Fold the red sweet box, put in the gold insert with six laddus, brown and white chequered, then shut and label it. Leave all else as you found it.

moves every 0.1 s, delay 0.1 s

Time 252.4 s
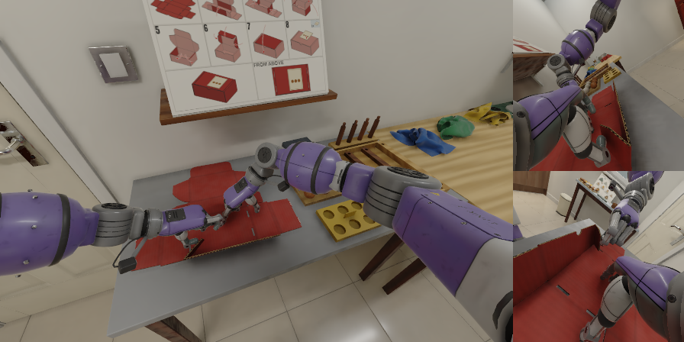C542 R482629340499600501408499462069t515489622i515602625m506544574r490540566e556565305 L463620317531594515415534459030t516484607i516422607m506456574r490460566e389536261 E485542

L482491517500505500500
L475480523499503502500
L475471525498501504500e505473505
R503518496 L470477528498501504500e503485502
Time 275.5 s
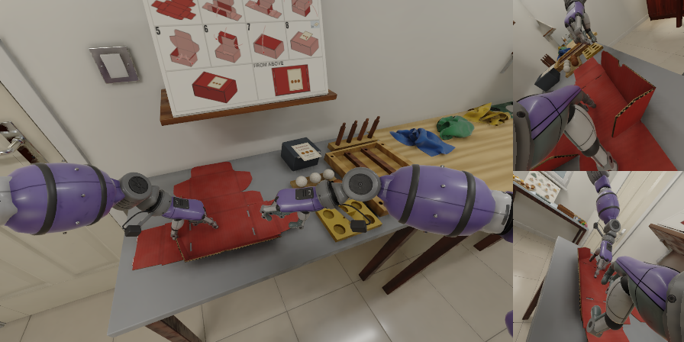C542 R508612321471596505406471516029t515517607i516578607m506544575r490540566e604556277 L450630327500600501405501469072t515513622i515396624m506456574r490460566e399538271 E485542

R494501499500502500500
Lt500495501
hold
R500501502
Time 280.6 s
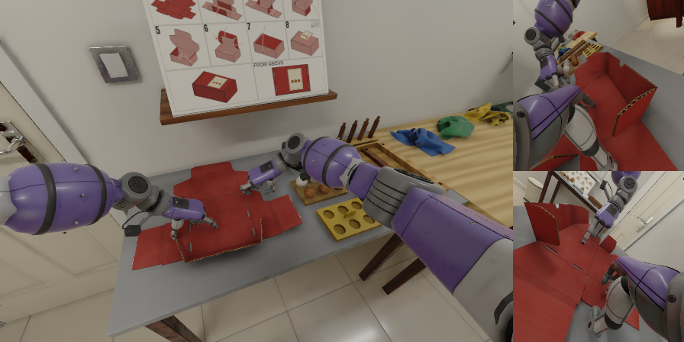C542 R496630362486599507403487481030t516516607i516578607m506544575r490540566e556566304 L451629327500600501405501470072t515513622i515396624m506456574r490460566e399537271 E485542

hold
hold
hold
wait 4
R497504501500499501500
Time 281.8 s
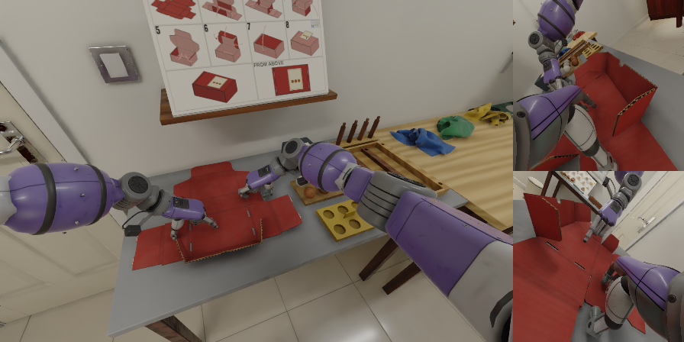C542 R494632362484598508403486481030t516516607i516578607m506544575r490540566e554568304 L451629327500600501405501470072t515513622i515396624m506456574r490460566e399537271 E485542

R495502501
R496501501 Li500513503
Rt499501500
hold
hold
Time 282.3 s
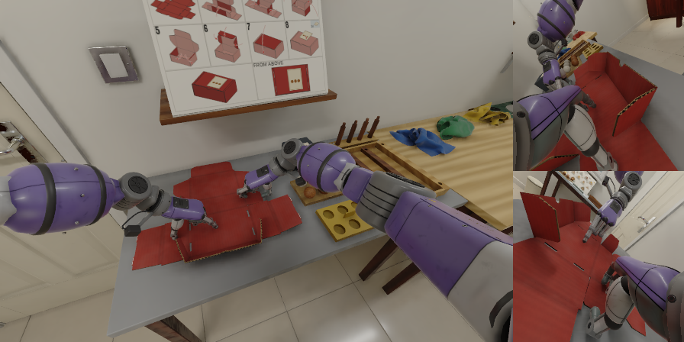C542 R493632362485599508403487481031t516515607i516578607m506544575r490540566e554568304 L450629327500600501405501469072t515513622i515396624m506456574r490460566e399538271 E485542

hold
Rt499502499
R497501501
R497497501499499502500e502497501
R497493500499499504500t499502499e504496501
R496488500499499504500t499503499
R494486500499500503500
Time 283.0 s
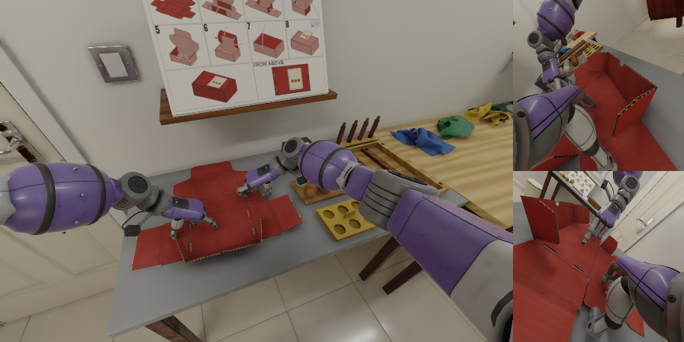C542 R492630362482598507403483480031t516515607i516578607m506544575r490540566e556567304 L450629327500600501405501470072t515513622i515396624m506456574r490460566e399538271 E485542

R491484499499500503500
R488484498499499503500
R485485497499499503500
R482488497499499503500t499503499 Lt499494501
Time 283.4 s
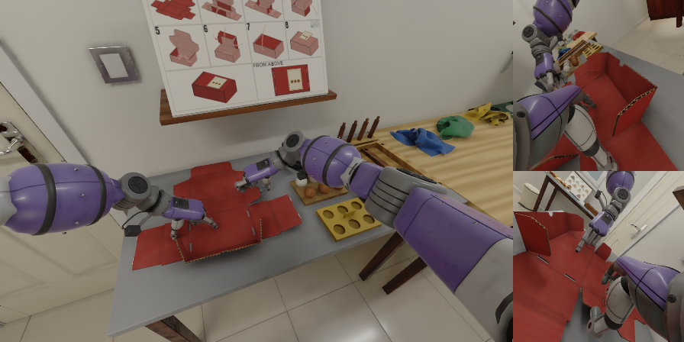C542 R490624361478597507404480480030t516516607i516578607m506544575r490540566e558566305 L450629327500600501405501469072t515513622i515396624m506456574r490460566e399538271 E485542

R480491496499499504500
R480495496498499505500
R477500495498499506500
R475504495498499506500t499499500 Li501513503
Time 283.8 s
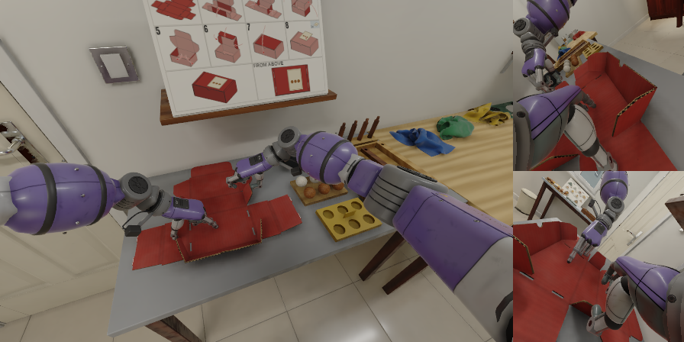C542 R483618359473596505405475480027t516519606i516578607m506544575r490540566e557565305 L450629327500600501405500469072t515513622i515396624m506456574r490460566e399538271 E485542

R475510494498499507500t499498500
R478515495498500507500t500496501 Lt500495501
R483516497498500508500t500496501
R487513498499499509500t501497501
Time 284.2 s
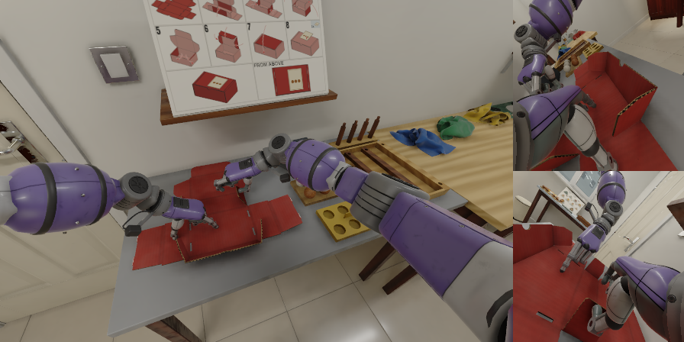C542 R473620356464593503408466480028t515518606i516578607m506544575r490540566e551569304 L450629327500600501405500469072t515513622i516395624m506456574r490460566e399537271 E485542

R492512499499499508500
R494511500499499505500t501498500 Li500513503
R497508501499500503500t501499500
hold
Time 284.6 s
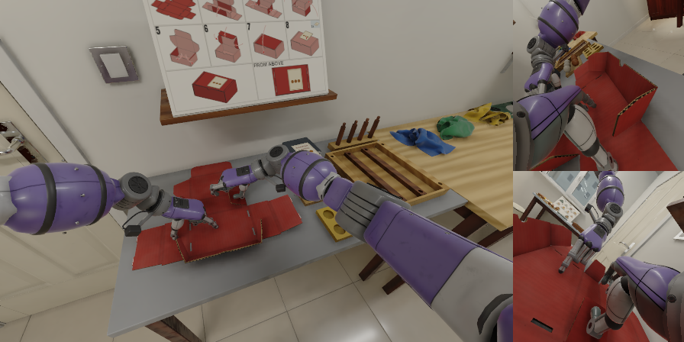C542 R469625355454589501413456479031t516515607i516578607m506544575r490540566e545573302 L450629327500600501405501469072t515513622i516396624m506456574r490460566e399538271 E485542

R500501501500500500500
hold
hold
R499502502t500500499
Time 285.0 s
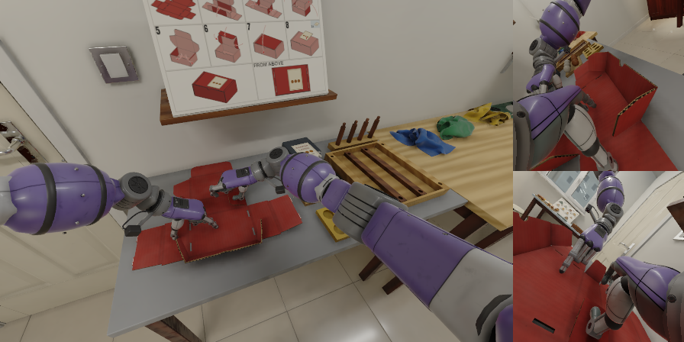C542 R468625355454589501413455479031t516515607i516578607m506544575r490540566e544573302 L450629327500600501405501469072t515513622i515396624m506456574r490460566e399538271 E485542

Rt500501499
hold
hold
hold
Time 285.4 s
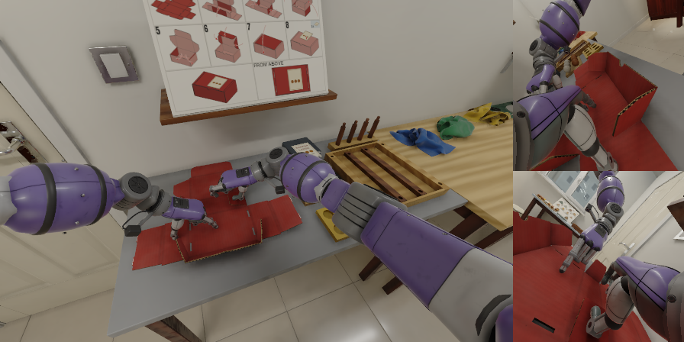C542 R468625355454589501413455479030t516516607i516578607m506544575r490540566e544573302 L450629327500600501405501469072t515513622i516396624m506456574r490460566e399538271 E485542

hold
hold
Rt500499500
hold
Li499513503
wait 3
Li500513503
R500501502t500501499i500499500
R501499504498500497500t501505499i501495500
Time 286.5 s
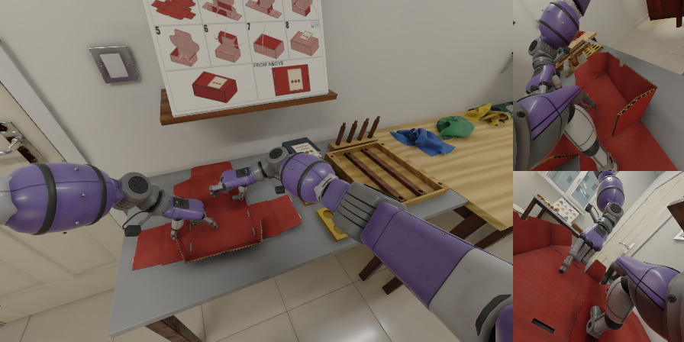C542 R468625355454589501413455479030t516516607i516578607m506544575r490540566e544573302 L450629327500600501405501470072t515513622i515396624m506456574r490460566e399538271 E485542

R502495508496500493500
R501493510495500491500t500505500i500495500
R501494511495500491500i500495500
R507494511497500488500i500495500
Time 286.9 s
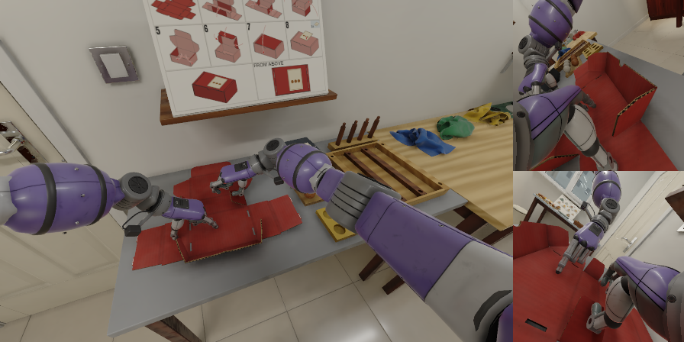C542 R469622357463593496409462481022t517521606i517572607m506544575r490540566e541569305 L450629327500600501405501469072t515513622i515396624m506456574r490460566e399538271 E485542

R513493512500500484500i501495500
R519498513502500484500t501501500i501495500
R520506512503500485500t501504500i501495500
R521512511503500486500t501504500i500495500
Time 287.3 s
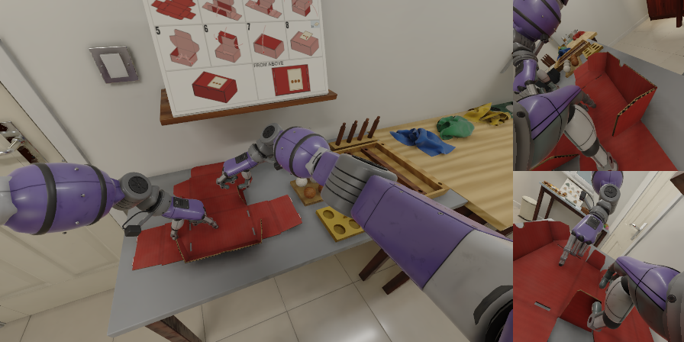C542 R477621362483599496403483481017t517523606i518566608m506544575r490540566e537562308 L450629327500600501405501469072t515513622i515396624m506456574r490460566e399538271 E485542

R520513510502500486500t500504500i500495500
R514509508502500490500t500504500i500495500
Rt500504500i500495500
R501502501t500504500i500495500 Li500513503
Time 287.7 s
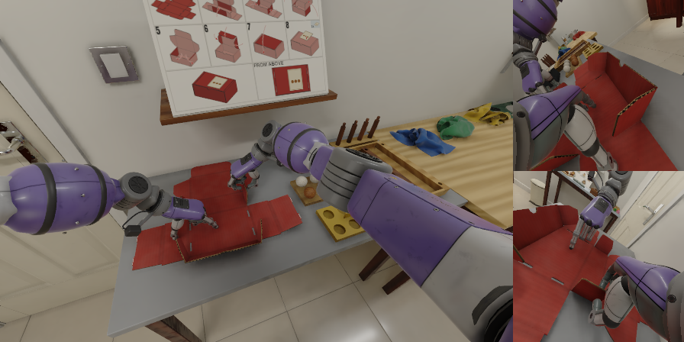C542 R484625365500600500402499481008t517528607i518560608m506543575r490540566e535559309 L451629327500600501405500469072t515513622i515396624m506456574r490460566e399538271 E485542

R499502501t501504500i501495500
R498502501t501504500i501495500
Rt500504500i501495500
R499502501t500504500i500496500
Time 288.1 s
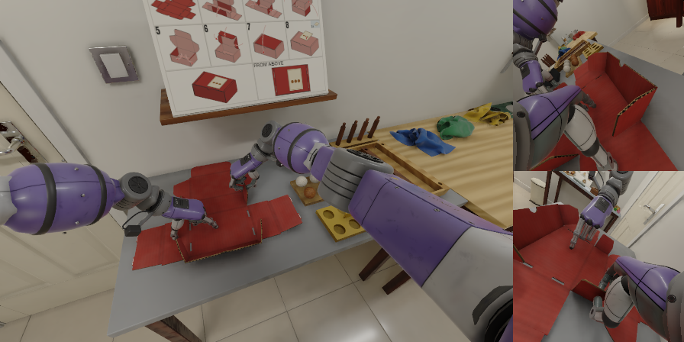C542 R484625365500600500402500481000t518533607i519554608m506543575r490540566e535559309 L450629327500600501405501469072t515513622i515396624m506456574r490460566e399538271 E485542

R499502501t500504500
Rt500504500
Rt500503497i501495497m500500499r500500499
R500501500t501509494i502489493m500500497r500500497
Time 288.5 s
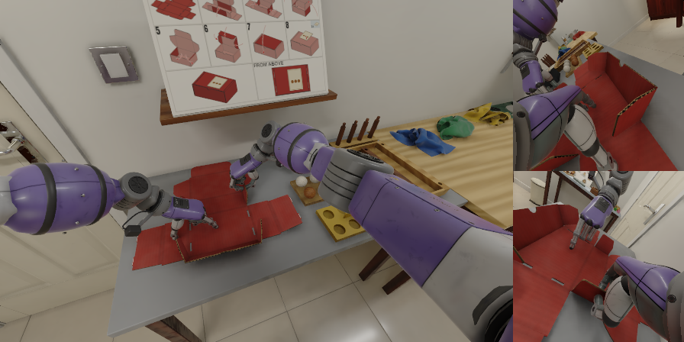C542 R484625364500600500402500481000t518537607i519552609m506543575r490540566e536559309 L450629327500600501405501469072t515513622i515396624m506456574r490460566e399538271 E485542

R500499498t502514490i504484488e512498502
R501497496m500500497r500500497e518498502
R503495494t502516491i503484488m500500497r500500497 Li500513503
R505495491m500500497r500500497
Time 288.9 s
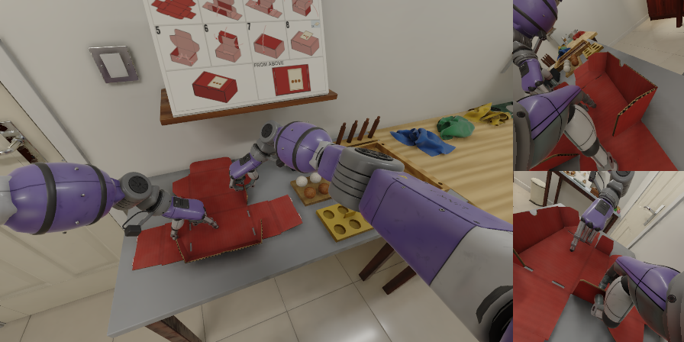C542 R484623363499600500402500481000t518537606i519551608m506544571r490540563e540558309 L451629327500600501405501469072t515513622i515396624m506456574r490460566e399537271 E485542

R505494488m500500497r500500497
R505495485i504483487m500500497r500500497
R505496483
R506498481m500500497r500501497
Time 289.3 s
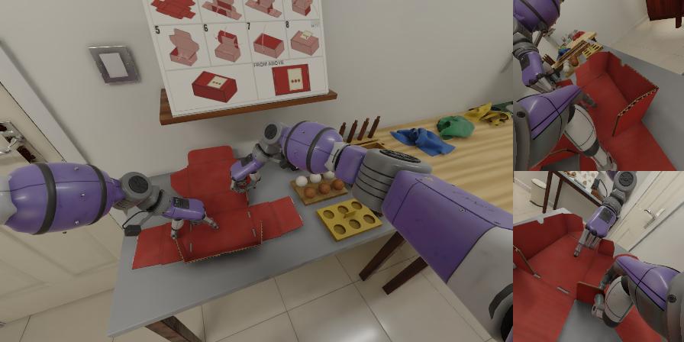C542 R485620358499600501402500481000t517538606i519551609m507544567r490540559e550559308 L451629327500600501405501470072t514513622i517395624m506456574r490460566e399537271 E485542

R506501480 Li498513503
R506505481m500500497
R505508483m500501498r500501499 Lt501495501
R505510484 Li498514503
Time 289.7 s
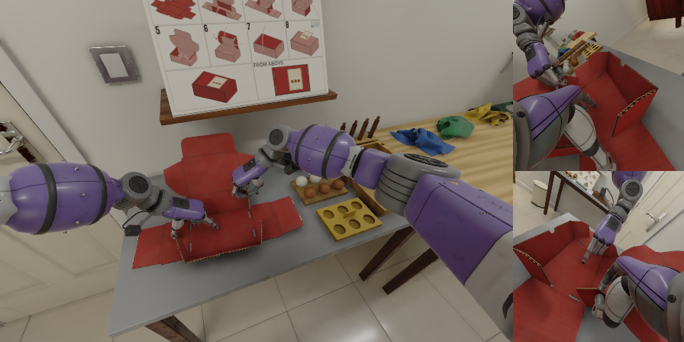C542 R487619350499600501402499482000t517538606i519551608m507544564r490541557e560560307 L451629327500600501405500470072t514513622i516395624m506456574r490460566e399537271 E485542

R505512486 Lt502495501
R504513489m500501499r500502499 Li497514503
R504513491 Lt503495501
R503511495
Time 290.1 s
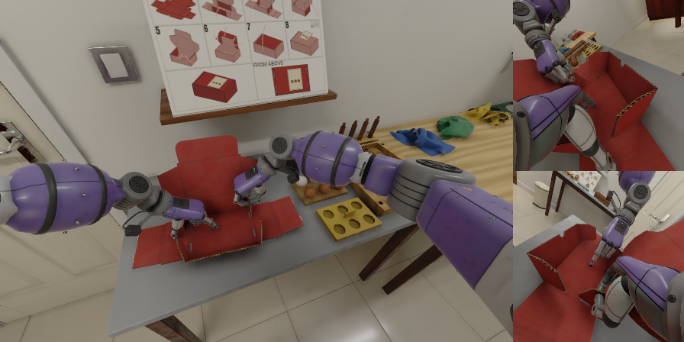C542 R489622344499600501402499481000t517537606i519551608m507545563r490543555e566561304 L451629327500600501405500470072t513513622i515395624m506456574r490460566e399537271 E485542

hold
R501507501 Lt504496501
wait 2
Lt505496502
R501510501
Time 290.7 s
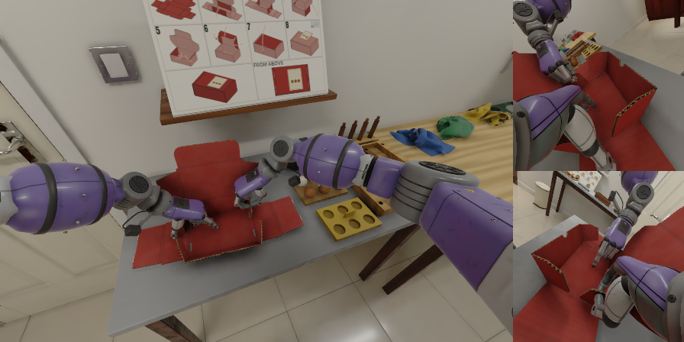C542 R489622344499600501402499481000t517537606i519551608m507545562r490544555e566562304 L451629327500600501404500471072t514513622i515395624m506456574r490460566e399537271 E485542

R501512501
R501513502
R501514502 Lt506495501
L496517499
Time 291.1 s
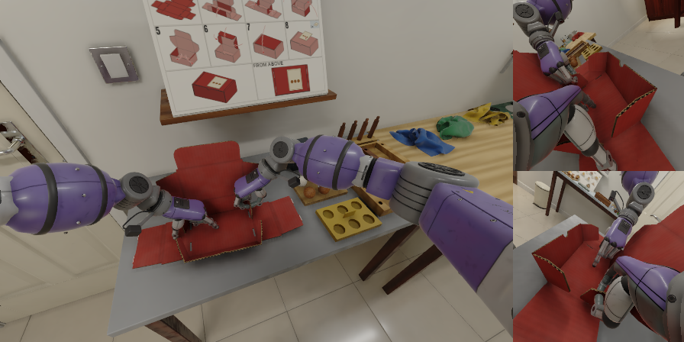C542 R489623344499600501402499481000t518537605i519551607m507545562r490544555e566562304 L451629327500600501404501471072t514513622i515396624m506456574r490460566e399538271 E485542

Rt502517491i503484490
hold
Lt507496501
hold
R501515503 Li499514503
L497514499
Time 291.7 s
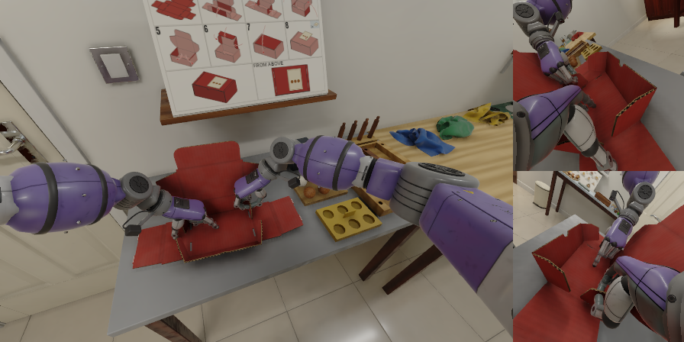C542 R489623344498600501402499481000t518537605i520551607m507545562r490544555e566562304 L451629327500600501404500471072t514513622i515395624m506456574r490460566e399538272 E485542

L497506499t507496501
R502513502 L496493498498499502500
R502514502 L494475497498501502500
L492461496499502499500t497501500i501500500
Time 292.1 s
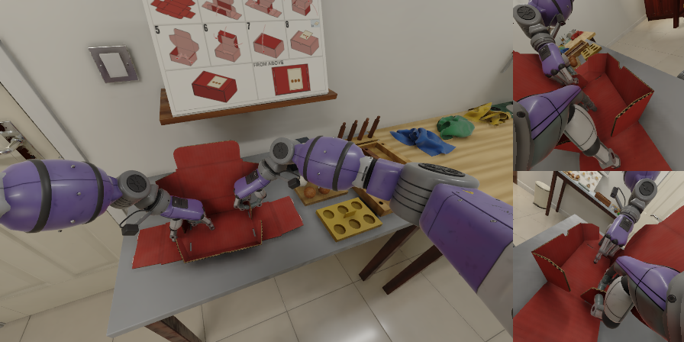C542 R489623343498600501402499481000t518537605i520551607m507546562r490543555e567562303 L450626326499600500404499471062t521509623i514407626m506456574r490460566e399535271 E485542

L488460493501502493500t495503500i501489498
L485468491502501488500t495503500i501487497
R502515502 L483476492503500485500i501491498
L485484494503500487500
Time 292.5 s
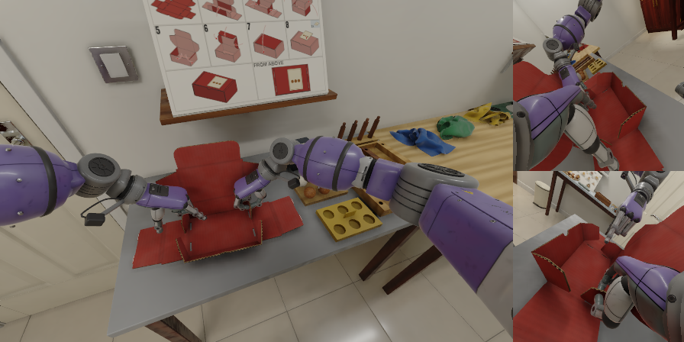C542 R489623343498600501402499481000t518537605i520551607m507546562r490543555e566562304 L445610322511599503404511473071t516512623i515397625m506456574r490460566e390528262 E485542

L492494497
hold
hold
hold
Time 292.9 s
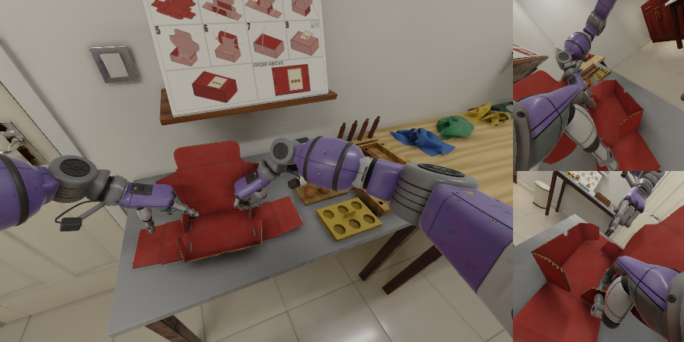C542 R489623343498600501402498481000t518537605i520551607m507546562r490543555e566562304 L443607321519598505406520474072t515512623i515395624m506456574r490460566e385531255 E485542

hold
hold
L500503504
hold
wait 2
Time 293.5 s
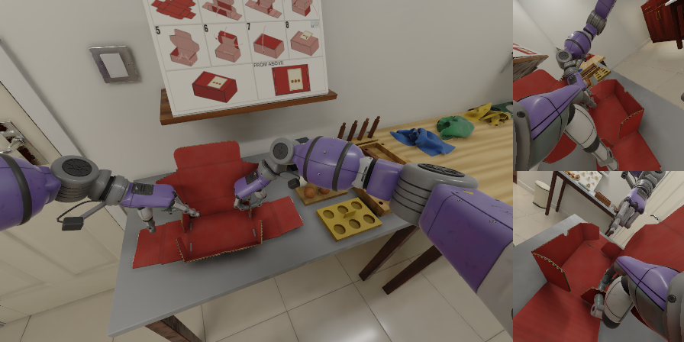C542 R489623343498600501402499481000t518537605i520551607m507546562r490543555e566562304 L443607321519598505406520473072t515512623i515395624m506456574r490460566e385532256 E485542

Lt502499501i500498499
L499502502500500499500t525485502i502494498m500500512r500500504
Lt552454493i505477488m498480541r499496526
Lt557425474i509469481m497430548r495461552
Lt527411456i509472479m499397517r492408535
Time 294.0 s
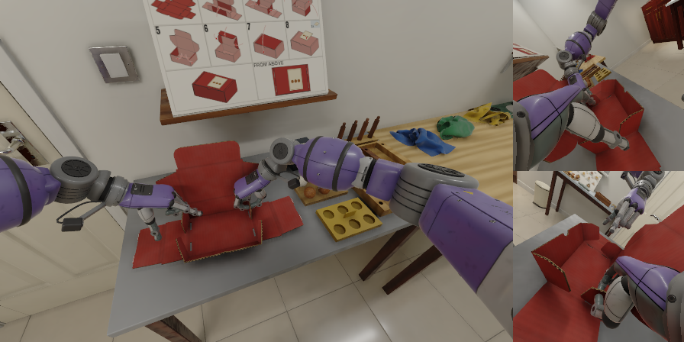C542 R489623343498600501402499481000t518537605i520551607m507546562r490543555e567562304 L443607321520598505406520473055t555485622i519382618m505449604r490460583e385532256 E485542

L500501502t489425457m501416490r492402503
Lt476456474i503491491r497434478
Lt484484491i501494494m500490491r500477483
Lt491496499m500493493r501494494
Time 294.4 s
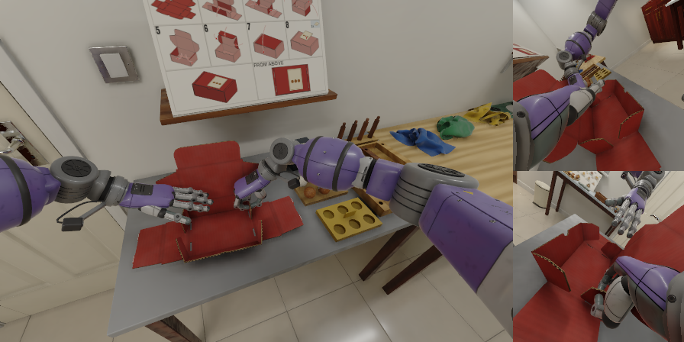C542 R489623343498600501402499481000t518537605i520551607m507546562r490543555e566562304 L443607321520598505406520474027t561399575i526362604m505352608r482358601e385532256 E485542

L498504499502501499500i501496496
L494511489508502496500i500500499
L490518481513503494500i500500499
L488521477515503492500i500500499
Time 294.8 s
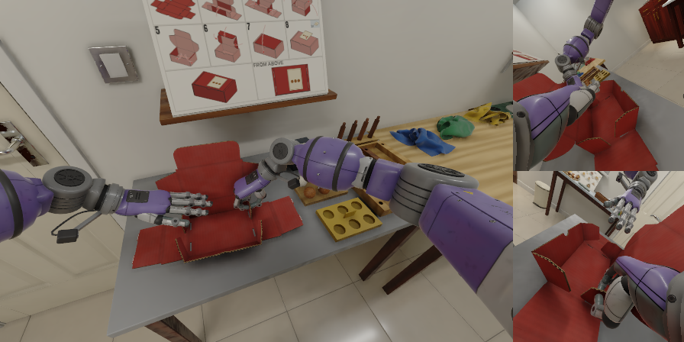C542 R489623343498600501402499481000t518537605i520551607m507546562r490543555e566562304 L441611316525596515406528479028t555397575i526361602m504346602r482355598e380537248 E485542

L488520478515503492500t501499499i500496495
L488522478516503492500
L489524482515503493500
L488530491512502494500
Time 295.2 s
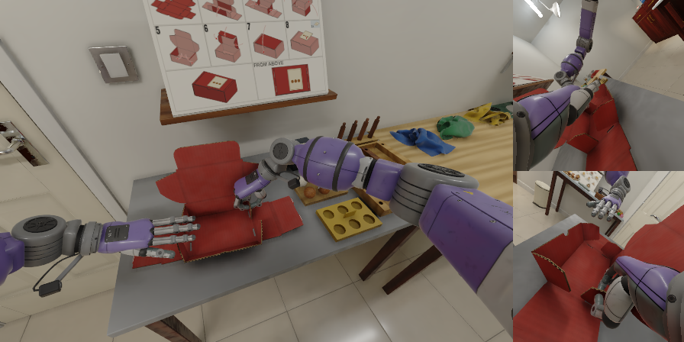C542 R489623343498600502402498481000t518537605i520551607m507546562r490543555e567562304 L437618308535588533409541490028t556396574i526360601m505346602r482355598e376547236 E485542

L490530499509502495500i501497496
L495522505505501497500t501500500
L497514507
L499509507
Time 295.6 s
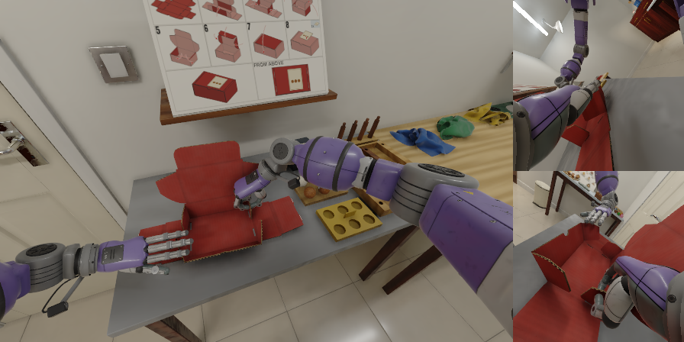C542 R489623343498600502402499481000t518537605i520551607m507546562r490543555e567562304 L434628308541581542412547497028t557396574i527360601m505346602r482355598e378557233 E485542

L499508507498500500500i500497496
L498509507495500500500t498500500i500498497
L498508507492500500500t499500500
L499507506490500499500t499500500i501501500
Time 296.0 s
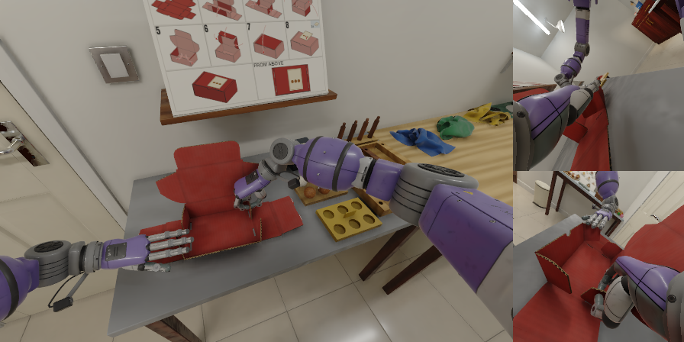C542 R489623344498600502402499481000t518537605i520551607m507546562r490543555e566562304 L433630310543582538413548495031t556396574i526355595m505346602r482355598e380559236 E485542

L499507505489499499500i501503503
L499506505488499499500i501504503
L499507505487500499500i501504503
L498508507485500499500i501504503
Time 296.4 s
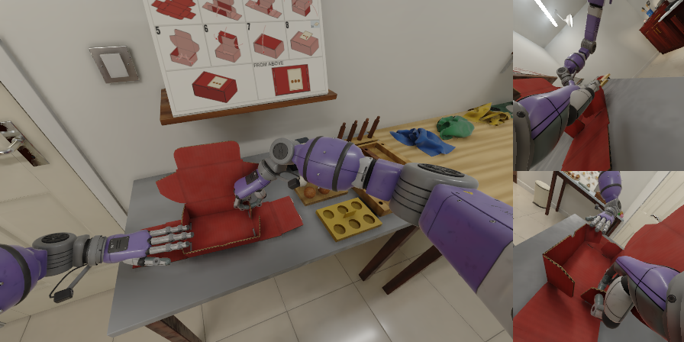C542 R489623344498600502402499481000t518537605i520551607m507546562r490543555e566562304 L433631310547585525415551487031t556396574i526355595m505346602r482355598e382559241 E485542

L497508509486500499500i501504502
L497509512492500501500
L497508514i501502499
L497506513i500500498
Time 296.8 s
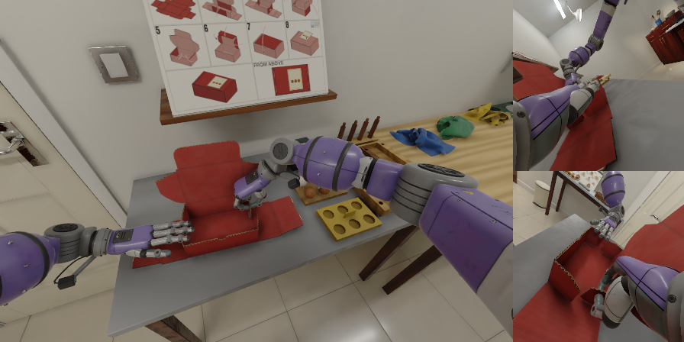C542 R489623343498600502402499481000t518537605i520551607m507546562r490543555e566562304 L432633313549586512416551480030t556396574i528357595m505346602r482355598e386561248 E485542

L498505512499500501500i500499498
L497506514i499500500
L497506514
Li499501502
